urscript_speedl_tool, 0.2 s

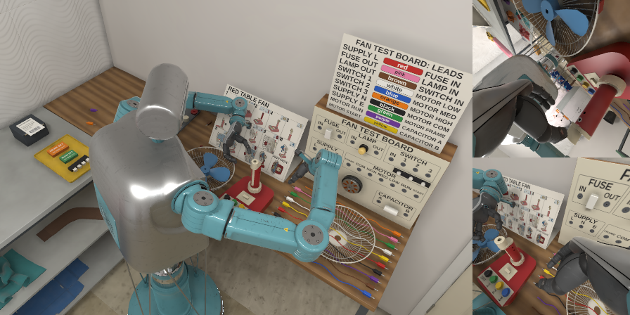R 230 1038 924, -56 83 -1, 43 31 85, 14, tips 15 26 125, 15 67 126, 6 44 74. L 45 1078 1076, 48 16 -86, 85 -34 41, 52, tips 15 -13 124, 21 -80 125, 4 -80 126. Base. Camera 1281, 2 71 70, 100 -2 0

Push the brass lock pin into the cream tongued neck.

speedl(in_tool([0.000, 0.000, 0.000, 0.00, 0.00, 0.00]), a=5) # right
rq_move(218) # right
set_thumb([0.000, 0.000, 0.000]) # right
set_index([0.000, 0.000, 0.000]) # right
set_middle([0.000, 0.000, 0.000]) # right
speedl(in_tool([0.000, 0.000, 0.000, 0.00, 0.00, 0.00]), a=5) # left
rq_move(117) # left
set_thumb([0.000, 0.000, 0.000]) # left
set_index([0.000, 0.000, 0.000]) # left
set_middle([0.000, 0.000, 0.000]) # left
set_base([0.000, 0.007, 0.03])
